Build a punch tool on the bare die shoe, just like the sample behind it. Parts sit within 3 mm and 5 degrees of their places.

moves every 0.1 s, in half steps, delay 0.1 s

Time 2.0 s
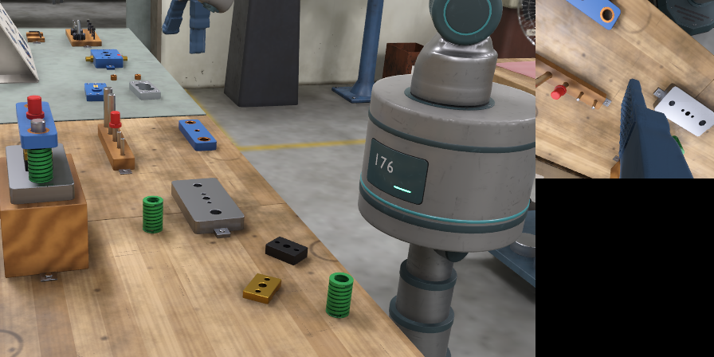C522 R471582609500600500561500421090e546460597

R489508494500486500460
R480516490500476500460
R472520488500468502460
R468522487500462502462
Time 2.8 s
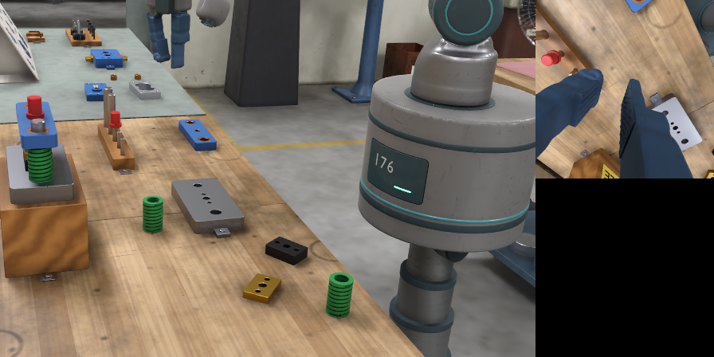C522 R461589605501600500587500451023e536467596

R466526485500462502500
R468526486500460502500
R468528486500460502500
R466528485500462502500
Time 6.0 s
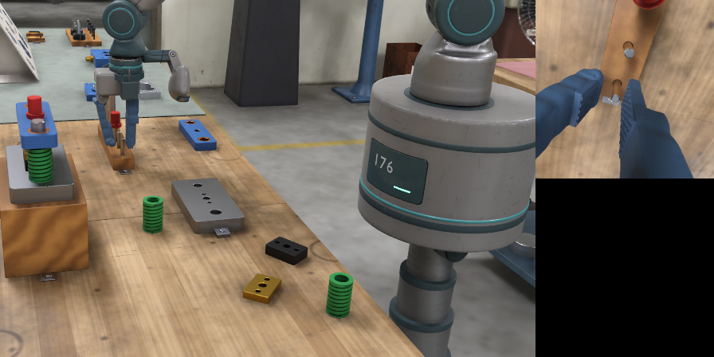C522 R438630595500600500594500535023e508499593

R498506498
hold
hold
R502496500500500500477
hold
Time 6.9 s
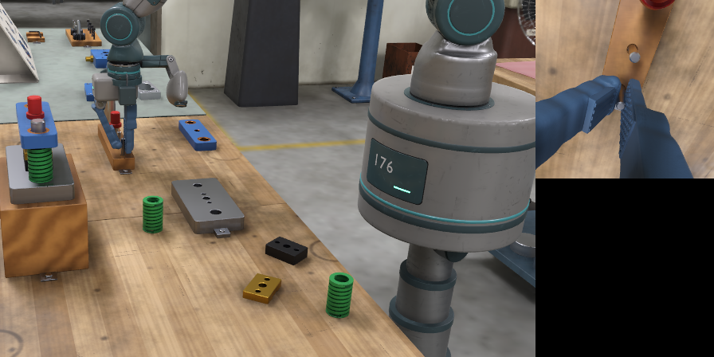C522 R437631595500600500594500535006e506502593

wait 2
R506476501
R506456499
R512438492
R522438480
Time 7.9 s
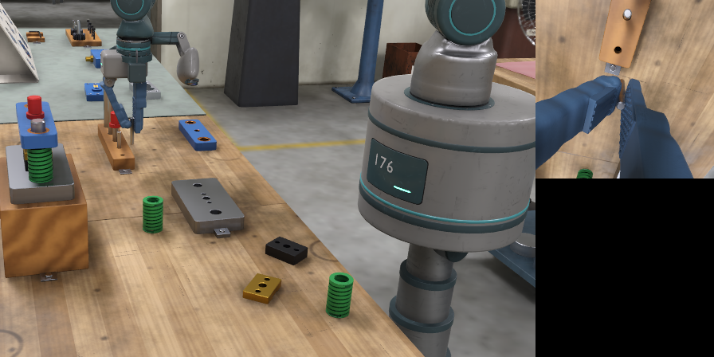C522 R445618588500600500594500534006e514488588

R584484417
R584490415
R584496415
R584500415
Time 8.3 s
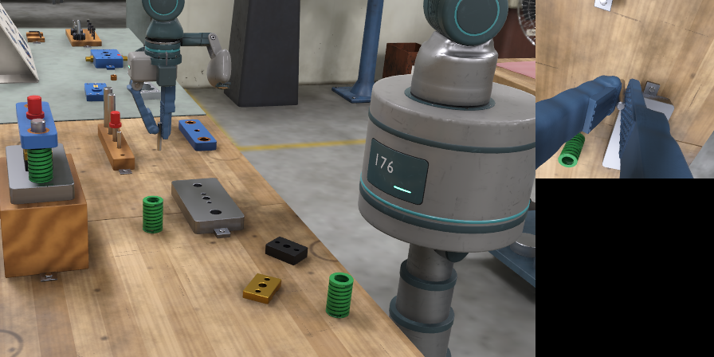C522 R461614571499600501594500534006e523479579

R584506417
R582512418
R573520429
R559526440
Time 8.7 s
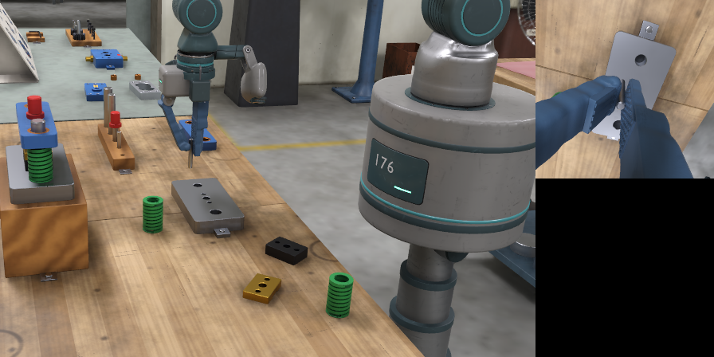C522 R477616554500600501594500534006e530474569

R538530463
R520528484
R507516497498498500500
hold
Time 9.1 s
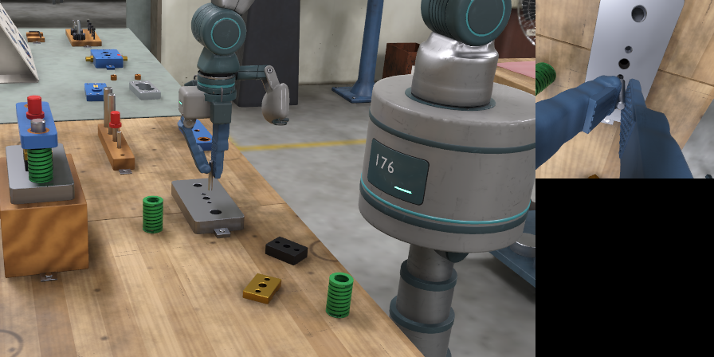C522 R486622545500600501594500534006e530476562

hold
hold
hold
R502500498
R502504498
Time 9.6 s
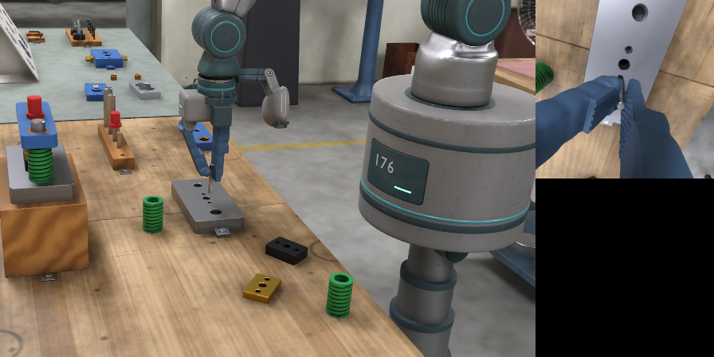C522 R486623545500600500594500535006e529477562

R502506498
R502506498
R503506496
R503506496
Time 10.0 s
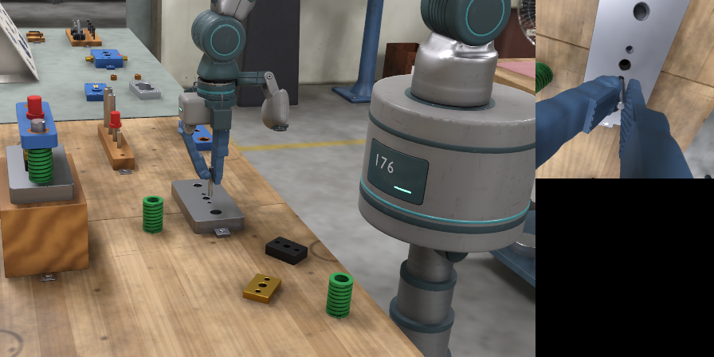C522 R485624545500600500594500535006e529478562

R502506498
R502506498500502500500
R502508498
R502508498
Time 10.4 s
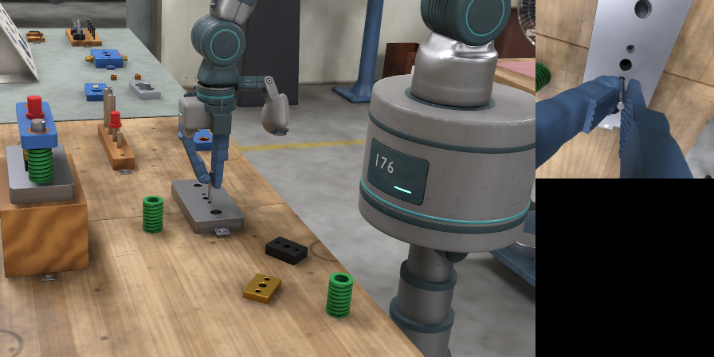C522 R486626544500600500594500535006e528479561

R502510500
R504510501
R504512501
R504510501
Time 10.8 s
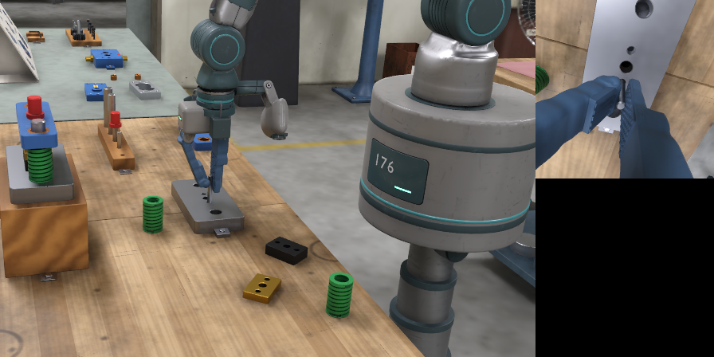C522 R485628544500600500594500534006e526480561

R504508501
R504508501
R504510501
R504510501
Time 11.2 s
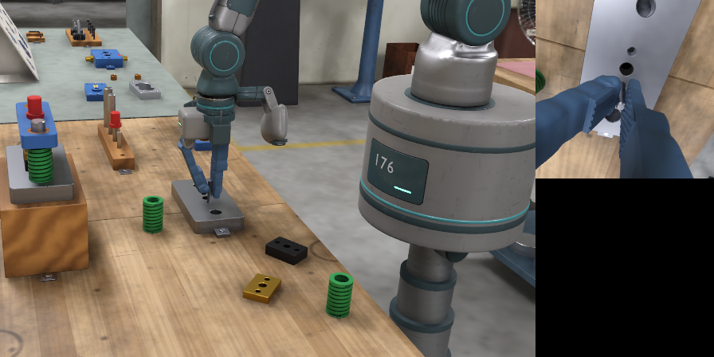C522 R485631544500600500594500534006e525482560

R504508501
hold
hold
hold
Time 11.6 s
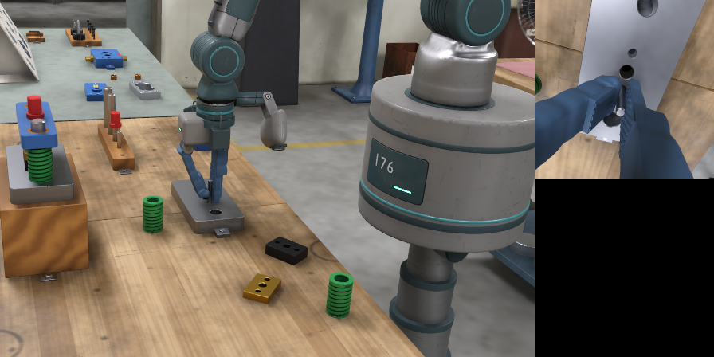C522 R485633544500600500594500534006e524483560

R504496501500500500515
hold
hold
hold
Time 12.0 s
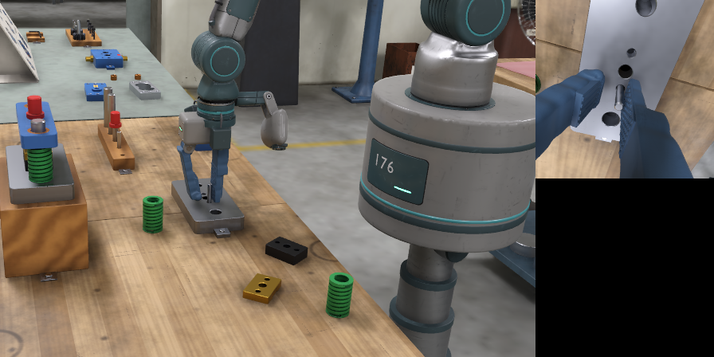C522 R486633544500600500594500534021e524483560

R502496500
R506492501
R506480501
R504462501
R500446502
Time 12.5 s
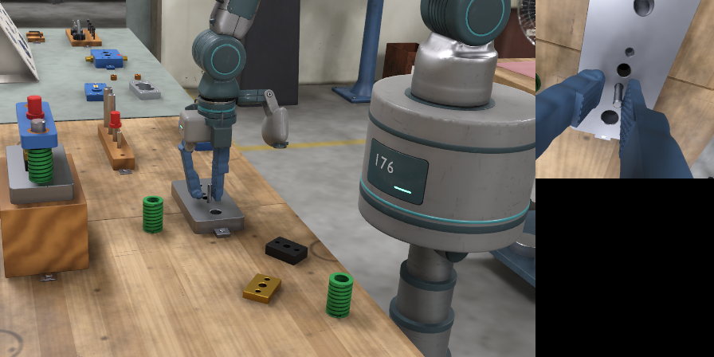C522 R486631544500600500594500534021e525482560

R495434507
R481436525
R462448547
R443462570
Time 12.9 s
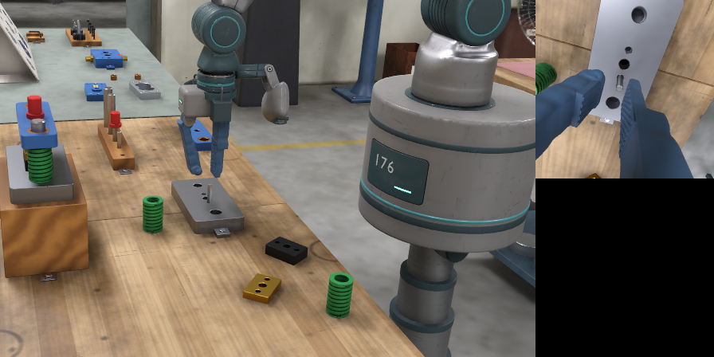C522 R484620546500600500594500534021e531475564

R433472582
R427478587
R427484589
R425488589
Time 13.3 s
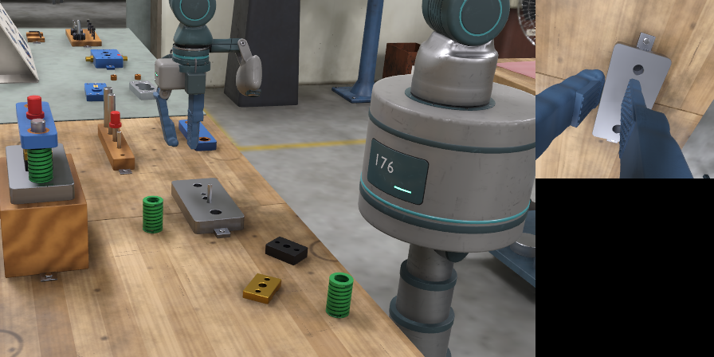C522 R471614562500600499594500535021e528475574

R427492589
R427496589
R427500589
R427504589
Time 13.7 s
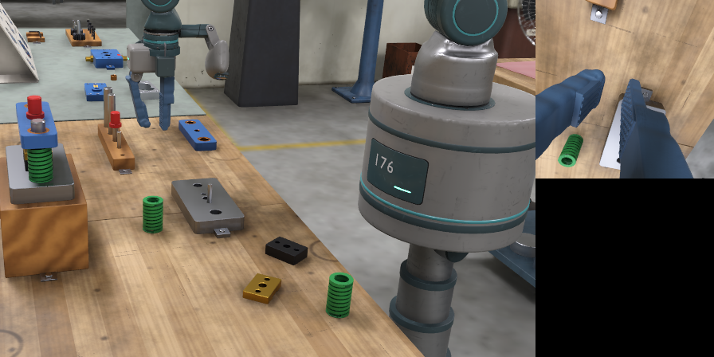C522 R456612580501600499594500535021e522480585

R427508589
R435514583
R443522570
R459526551
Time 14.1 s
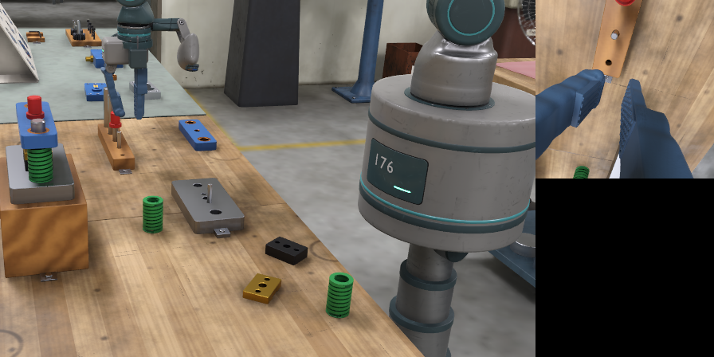C522 R441614598501600499594499535021e514490594

R478526528
R494518511
R502508500
R502500498
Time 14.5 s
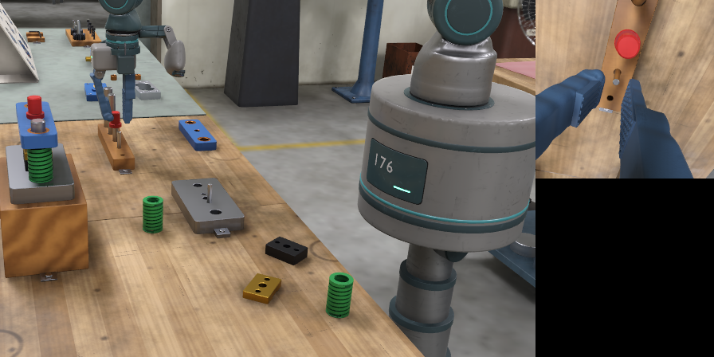C522 R435619606501600500594499535021e509497598

hold
hold
R500510498
R500524498
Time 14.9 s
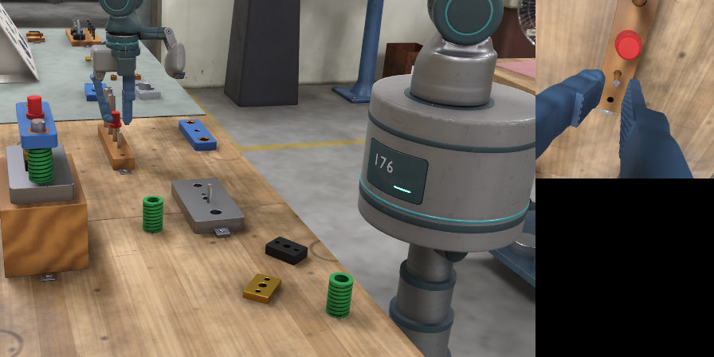C522 R435620606500600500594500534021e509497598

R500540498
R502544498
R504538499
R502526498
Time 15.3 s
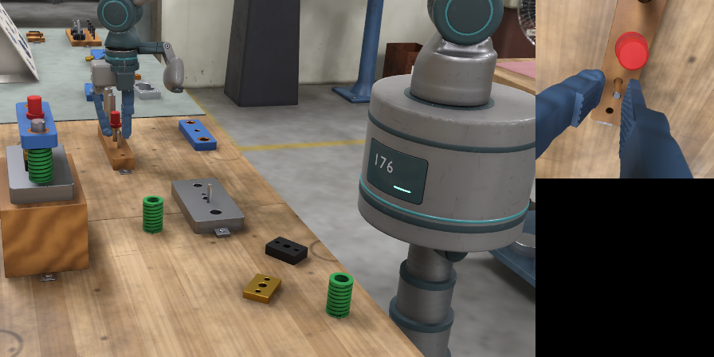C522 R435628605501600500594500534021e507502598

R500514498
R498506498
hold
hold
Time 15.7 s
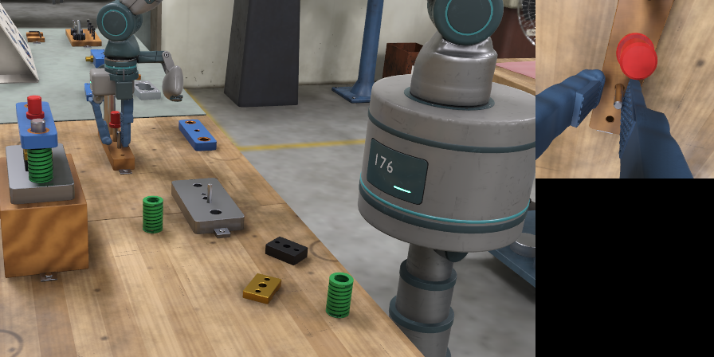C522 R434632605500600500594500534021e505505598

hold
R502496500500500500479
hold
hold
hold
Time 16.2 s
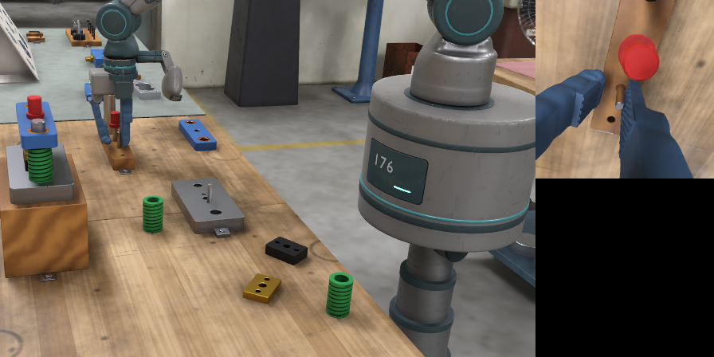C522 R434632605500600500594500534015e505505598

hold
hold
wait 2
R504476499
R505454497
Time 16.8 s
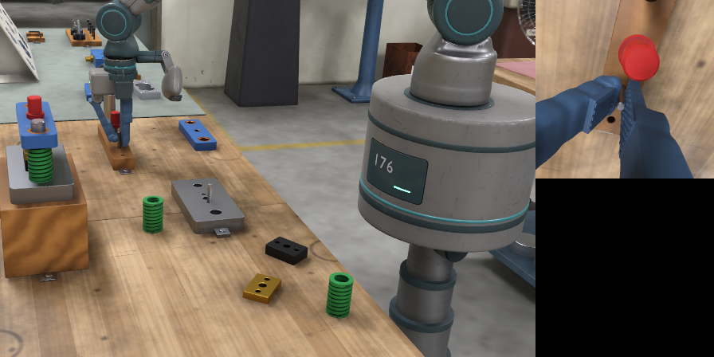C522 R434631605500600500594500534006e505505598

R512438490
R523440478
R544448456
R562460435
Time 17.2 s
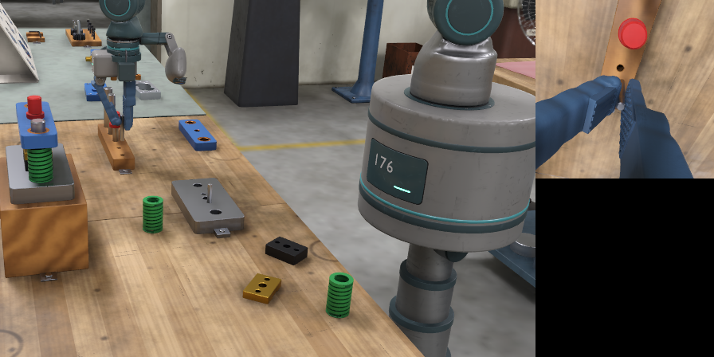C522 R436620602500600500594500534006e509497597

R577474420
R582482414
R585490413
R585494413
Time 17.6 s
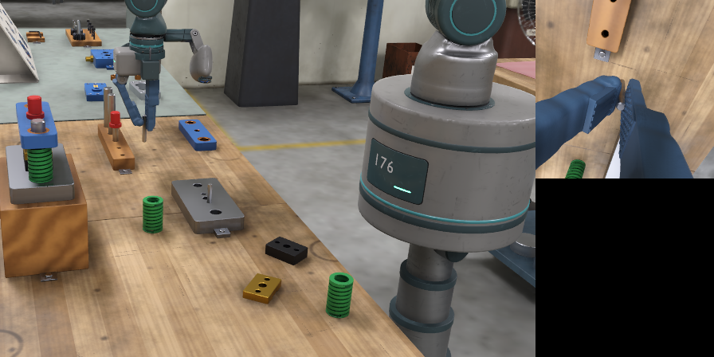C522 R451616586499600501594500534006e517485588

R587498413
R587504413
R584510415
R582516416
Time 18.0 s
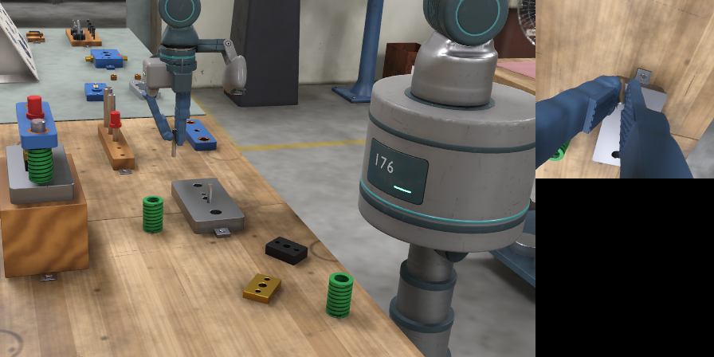C522 R468617568500600501594500534006e524478578

R572524427
R559532440
R538534465
R518528483
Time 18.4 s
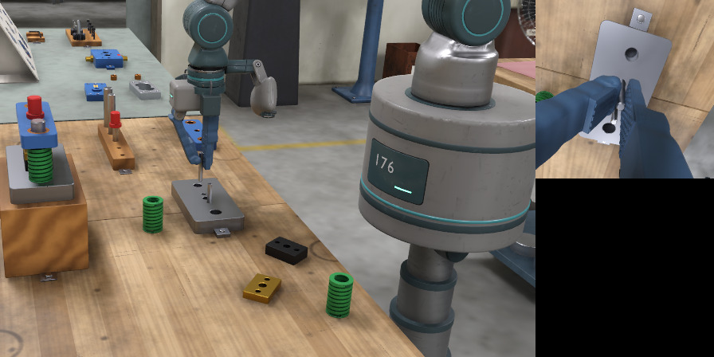C522 R481623554500600500594500534006e527477569

R507516497
hold
hold
hold
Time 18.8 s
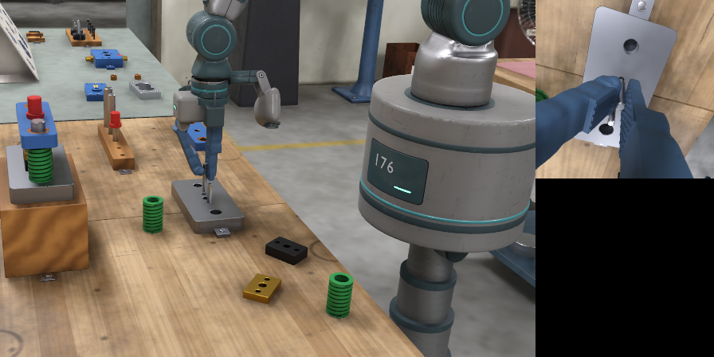C522 R482626553500600500594500534006e526479567

hold
R502500498
R502502498
R502506498
R502508498
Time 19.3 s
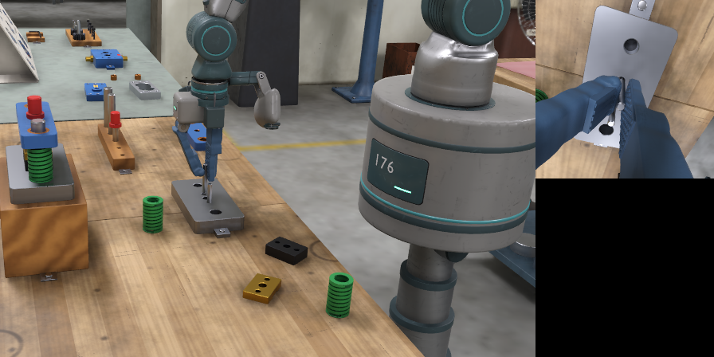C522 R482627553500600500594500534006e525479567

R502510498
R502508500
R504510499500498500500
R504508499
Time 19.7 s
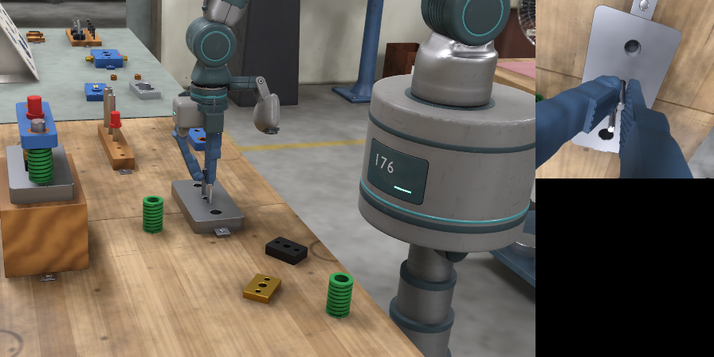C522 R482629553500600500594500535006e524481566

R504508499
R504510499
R504510499
R504510499
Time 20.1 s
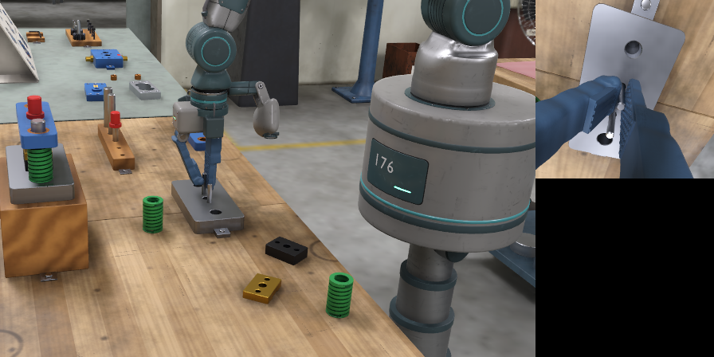C522 R482631553500600500594500535006e523482566

R504506499
hold
R504502499
hold
hold
R502498500500500500500
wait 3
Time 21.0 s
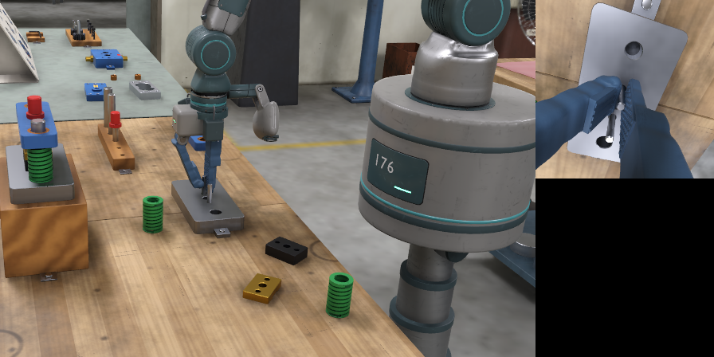C522 R482632553500600500594500535006e522483566

hold
hold
hold
hold
R502498500500500500515
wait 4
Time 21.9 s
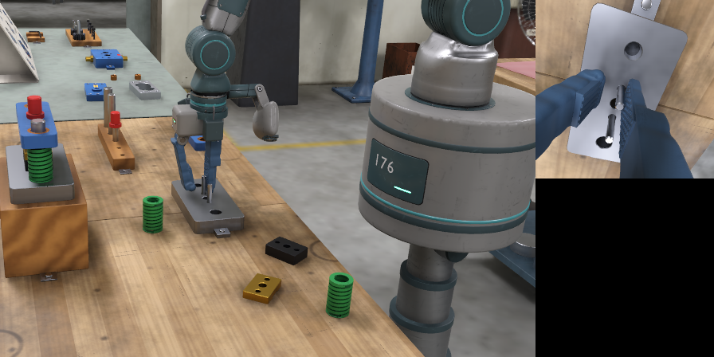C522 R482632553500600500594500535021e522483566

hold
R502496498
R506494499
R508490500500500502536
R506472501
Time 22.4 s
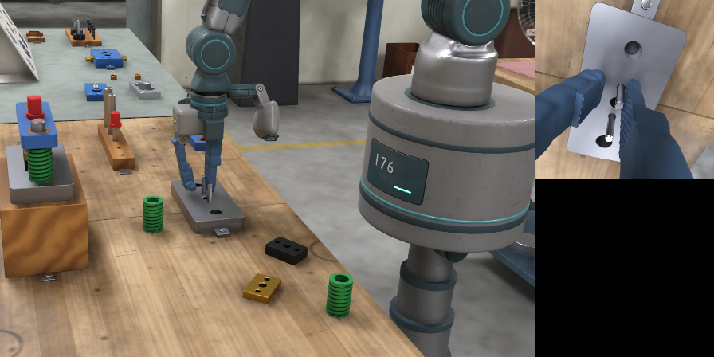C522 R482632553500600500594500535021e522483566

R504454499
R507438495500498500500
R517434485500494498500
R538446465500486500500
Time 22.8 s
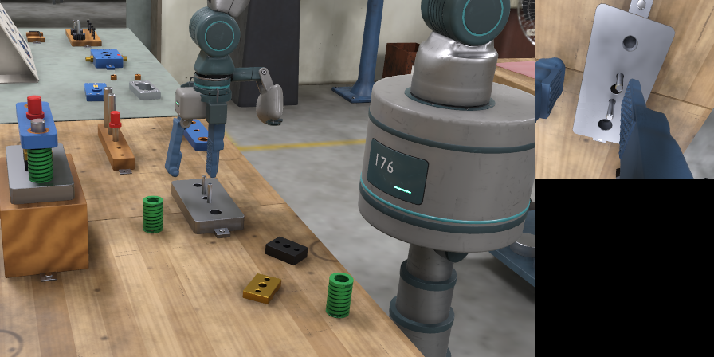C522 R483623553499600500593501536057e527477567

R560468445502476500500
R577488430502468500500
R585498421500464498500
R589508420498464498500
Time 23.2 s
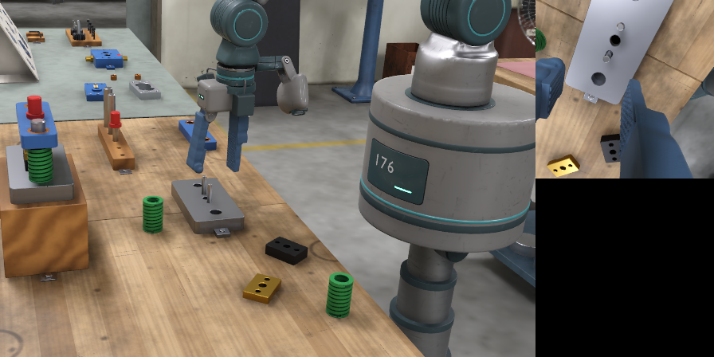C522 R495617541499600501585500552057e536471562

R589518420498464500500
R587526422498464500500
R582534425500466498500
R570540434500470498500
